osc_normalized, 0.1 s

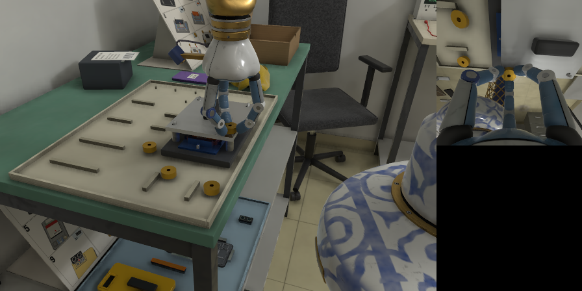R 354 -185 933, -1 0 -100, -65 -76 0, 20, tips 0 -18 146, 16 8 145, -15 9 146. Base. Camera 326 355 1208, 8 -86 -51, -100 -9 -1

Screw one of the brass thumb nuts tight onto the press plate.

[-0.002, -0.003, 0.000, -0.001, -0.002, -0.337, 0.93, 0.000, 0.000, 0.000, 0.000, 0.000, 0.000, 0.000, 0.000, 0.000, 0.000, 0.000, 0.000]
